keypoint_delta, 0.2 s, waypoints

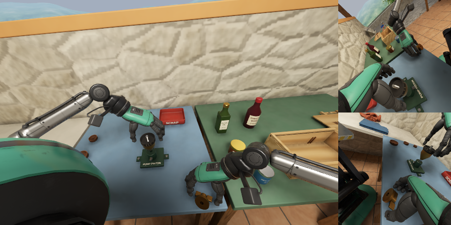R 76 460 154, -7 96 -26, -91 4 41, 66, tips 15 6 124, 21 87 125, 3 87 125, -13 88 122, -28 90 109. L -108 344 310, 0 100 0, -100 0 -5, 86, tips 15 4 124, 21 -98 125, 4 -97 125, -12 -98 122, -27 -94 107. Base. Camera 1301, -5 60 80, 100 8 0

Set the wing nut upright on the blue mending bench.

R500500500489501505510500495t500509500i500492500m501491500r500492500l500493500 L500500500495500500504500501t500500500i500500500m500500500r500500500l499497498 B500500500
